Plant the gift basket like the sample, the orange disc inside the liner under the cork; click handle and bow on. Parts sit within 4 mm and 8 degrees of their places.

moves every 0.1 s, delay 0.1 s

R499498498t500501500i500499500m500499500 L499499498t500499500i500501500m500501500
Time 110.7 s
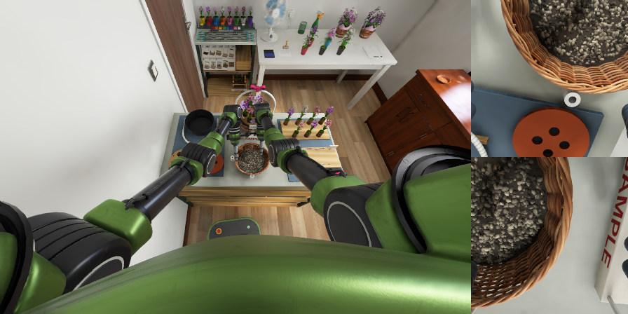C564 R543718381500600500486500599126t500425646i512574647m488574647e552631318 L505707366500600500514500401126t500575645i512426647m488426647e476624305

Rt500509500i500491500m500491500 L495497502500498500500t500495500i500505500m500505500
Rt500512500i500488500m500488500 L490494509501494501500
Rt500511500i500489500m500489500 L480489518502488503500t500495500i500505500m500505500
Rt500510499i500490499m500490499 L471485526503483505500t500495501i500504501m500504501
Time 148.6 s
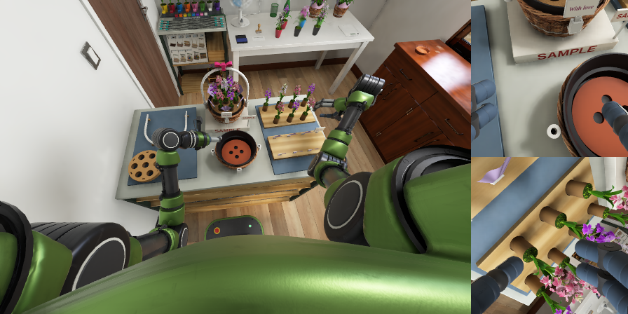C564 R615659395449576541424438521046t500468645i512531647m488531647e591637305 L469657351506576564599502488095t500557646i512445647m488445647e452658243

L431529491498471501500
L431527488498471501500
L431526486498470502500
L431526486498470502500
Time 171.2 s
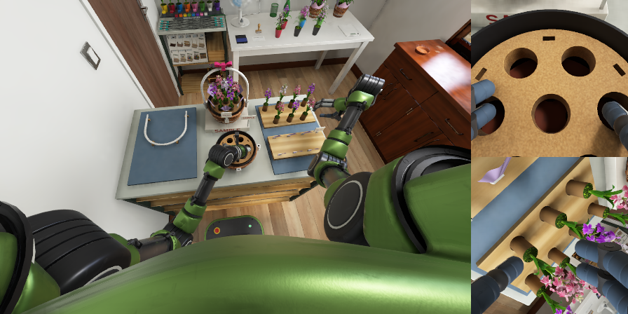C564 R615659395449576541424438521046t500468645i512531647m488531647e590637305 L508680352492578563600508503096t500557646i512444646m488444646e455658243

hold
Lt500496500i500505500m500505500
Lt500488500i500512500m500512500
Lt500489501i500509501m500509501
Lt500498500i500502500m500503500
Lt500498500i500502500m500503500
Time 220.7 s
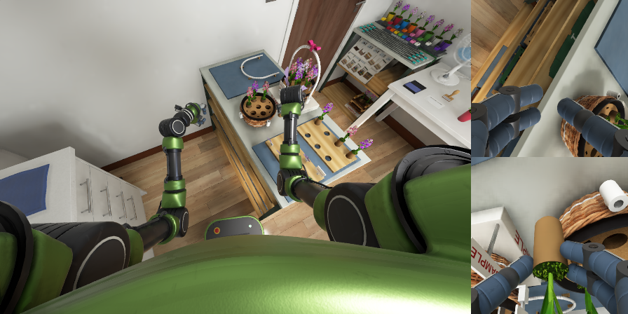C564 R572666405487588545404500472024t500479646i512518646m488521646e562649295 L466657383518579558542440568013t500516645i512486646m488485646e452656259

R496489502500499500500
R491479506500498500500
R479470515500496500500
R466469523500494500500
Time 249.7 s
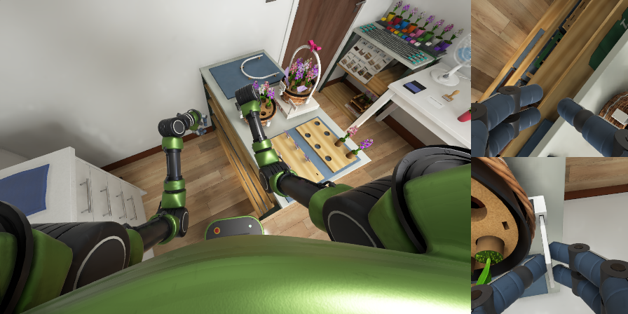C564 R515667410467583544413490452000t500491645i512507646m488508646e546645299 L466667373519591536542459581013t500516645i512486646m488485646e452656259

hold
R501505499
R501510498500501500500
R501515498500502500500
R500514498500502500500
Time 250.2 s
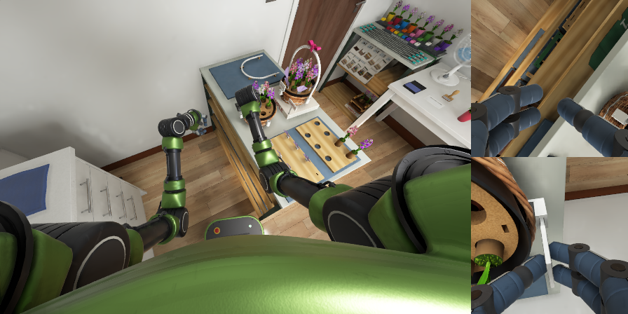C564 R515669409467583544412490453000t500491645i512507646m488508646e546645298 L466667373519591536542459581013t500516645i512486646m488485646e452656259

R500509498
hold
hold
hold
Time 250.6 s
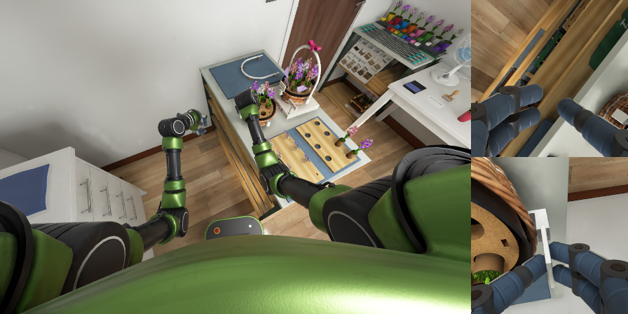C564 R515672409468583545412490454000t500491645i512507646m488508646e546646297 L466667373519591536542459581013t500516645i512486646m488485646e452656259

Rt500504499i500497499m500497499
Rt500501500i500499500m500499500
Rt500498500i500501500m500502500
Rt500497500i500503500m500503500
Rt500496499i500504499m500504499
Rt500494500i500507500m500505500
Rt500496500i500506500
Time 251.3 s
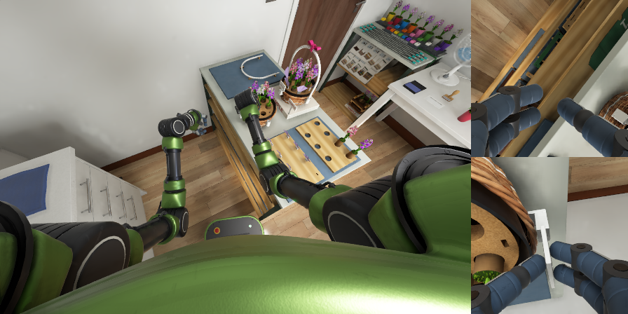C564 R515672409468583545412490454006t500487645i512510646m488511646e546646297 L466667373519591536542459581013t500516645i512486646m488485646e452656259

Rm500503500
Rm500502500
hold
Rt500499500
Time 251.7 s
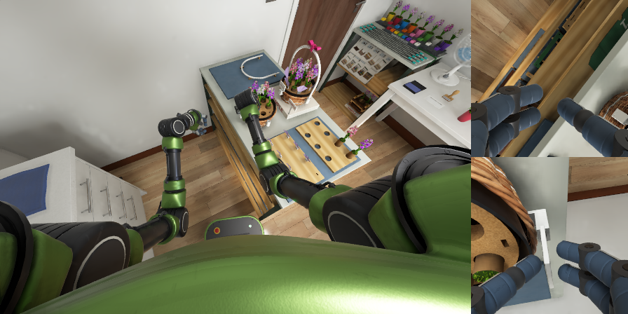C564 R515672409468583545412490454014t500484645i512515647m488515646e546646297 L466667373519591536542459581013t500516645i512486646m488485646e452656259

hold
R502495497
R505487492
R511478486500501500500
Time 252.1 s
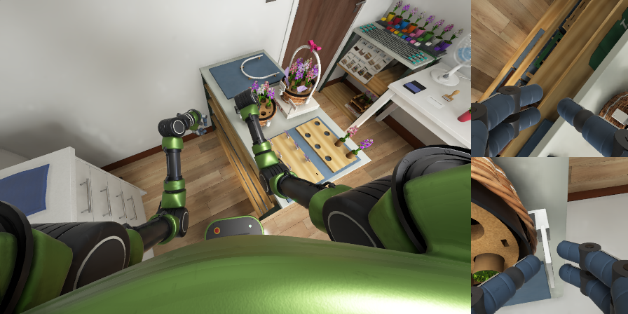C564 R515671409468583545412490454015t500483645i512515647m488515646e546646297 L466667373519591536542459581013t500516645i512486646m488485646e452656259

R517473481500503499500
R518477482499504499500
R512486488
hold
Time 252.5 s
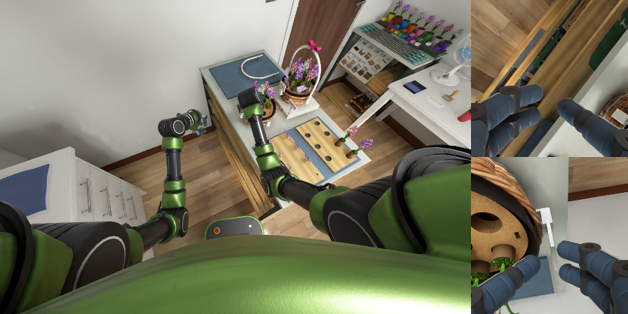C564 R520664404470584545410491457015t500483645i512515647m488515646e548648295 L466667373519591536542459581013t500516645i512486646m488485646e452656259

R501498498
hold
hold
R510499495500502500500t500496500i500505500m500505500
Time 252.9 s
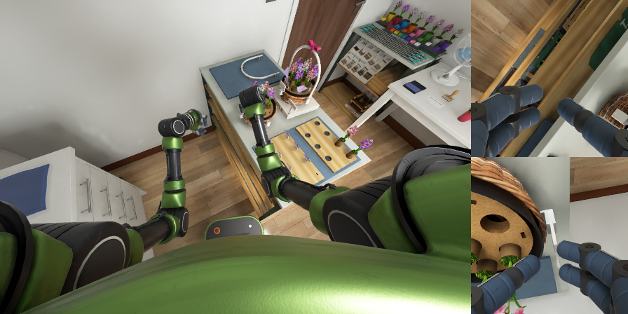C564 R521663403470584545410491457015t500483645i512515647m488515646e548648295 L466667373519591536542459581013t500516645i512486646m488485646e452656259

R521500490500504500500t500487500i500513500m500513500
R537501483500507500500t500485500i500515500m500515500
R549503477499510500500
R560503472499512499500
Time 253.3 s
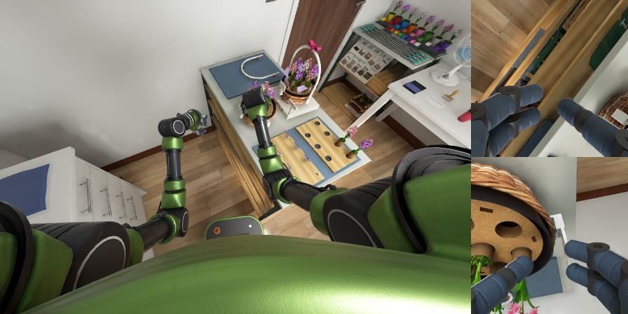C564 R529663400472584547408491462038t500471645i512527647m488527647e551650290 L466667373519591536542459581013t500516645i512486646m488485646e452656259

R567504468498514499500
R570505466498515499500
R571505465498515499500
R571506465498515498500
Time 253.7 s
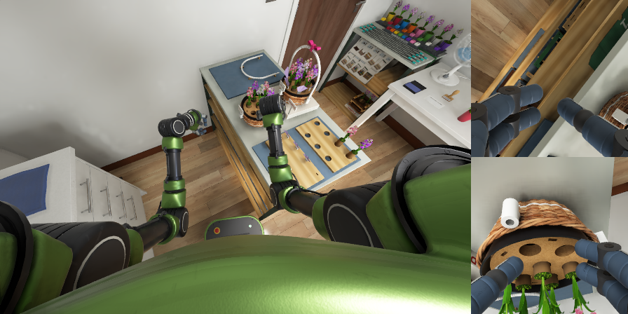C564 R552665390481585549403490478046t500468645i512531647m488531646e558654281 L466667373519591536542459581013t500516645i512486646m488485646e452656259

R571506464498515498500
R571506464498515498500
R570506464498515498500
R570507464498515498500
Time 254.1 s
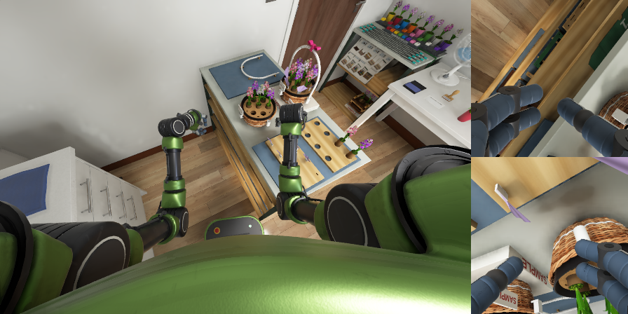C564 R576667378491586550400492495046t500468645i512531647m488531646e563657272 L466667373519591536542459581013t500516645i512486646m488485646e452656259

R570508464498516498500
R570510464498516498500
R569510464498516498500
R569510464498515498500
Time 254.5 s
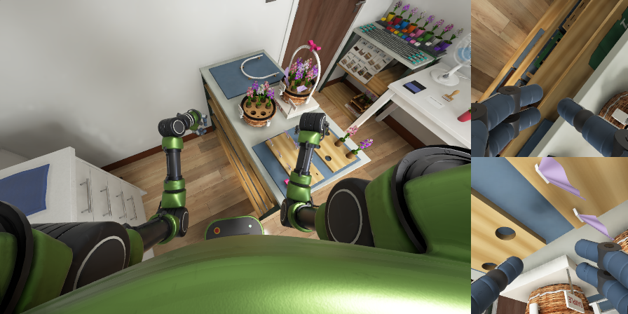C564 R601670367501588548401493514046t500468645i512531647m488531646e565658266 L466667373519591536542459581013t500516645i512486646m488485646e451656259

R569510464499515497500
R570510464499515497500
R570510464499515497500
R570509465499515497500
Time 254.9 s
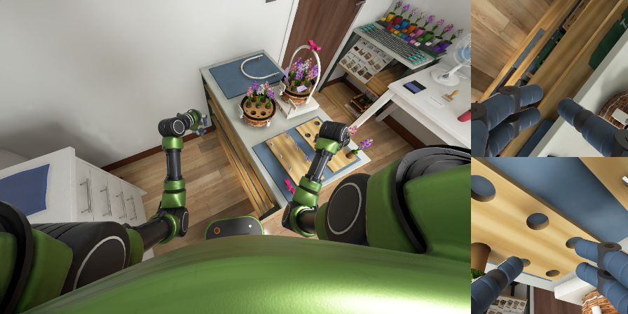C564 R625674355511588546405496531046t500468645i512531647m488531646e567658264 L466667373519591536542459581013t500516645i512486646m488485646e451656259

R569509467498515498500
R565508472499513498500
R558507478499511498500
R545505484499508498500
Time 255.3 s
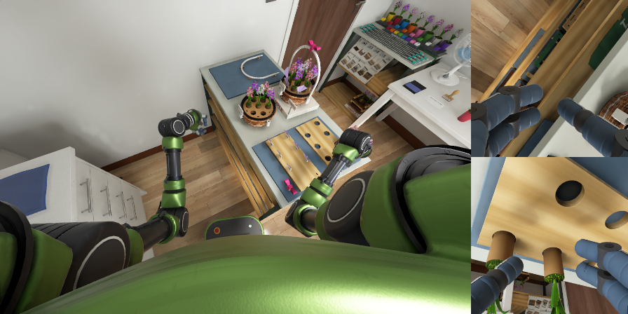C564 R649677345520588542411498546046t500468645i512531647m488531646e573657266 L466667373519591536542459581013t500516645i512486646m488485646e451656259

R532502489499506498500
R517501493
R507499496500502499500
hold
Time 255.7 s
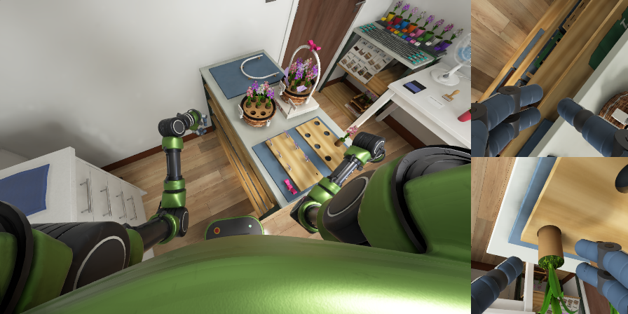C564 R660679342524588540414500552046t500468645i512531647m488531646e576656268 L466667373519591536542459581013t500516645i512486646m488485646e451656259

hold
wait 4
R499499500
hold
hold
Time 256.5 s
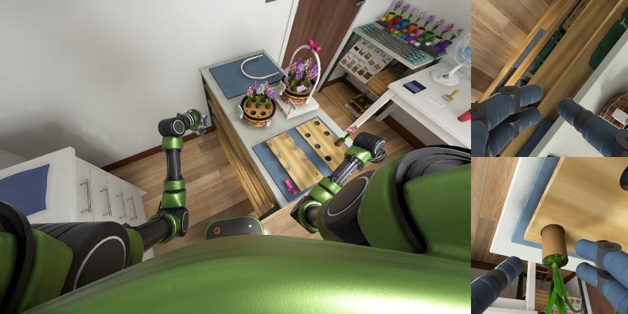C564 R660678342524588540415500552046t500468645i512531647m488531646e576656268 L466667373519591536542459581013t500516645i512486646m488485646e451656259

R499499499
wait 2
R502504505
R505509511
R508513516
R508514517
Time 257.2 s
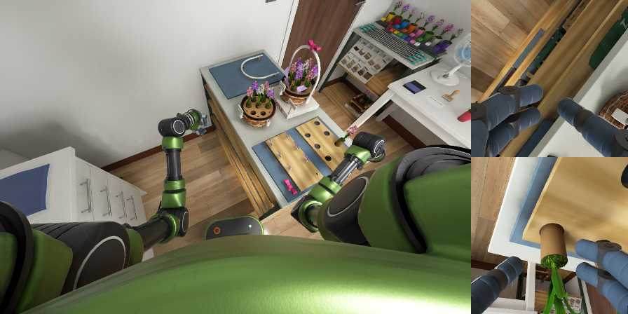C564 R661680344524588540415500552046t500468645i512531647m488531646e577656270 L466667374519591536542459581013t500516645i512486646m488485646e451656259

R507514514
R505512509
R503508504
hold
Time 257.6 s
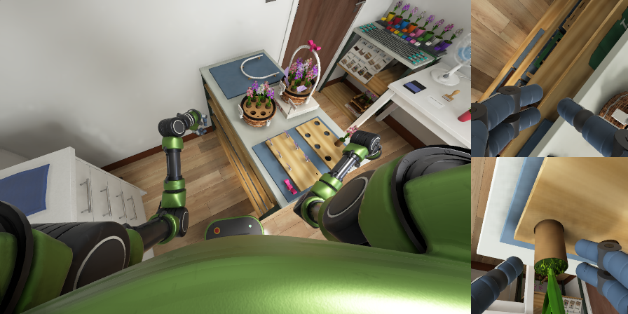C564 R663685349524588540415500552046t500468645i512531647m488531646e579655272 L466667373519591536542459581013t500516645i512486646m488485646e451656259

hold
hold
Rt500504500i500496500m500496500
Rt500505500i500495500m500495500
Ri500495500
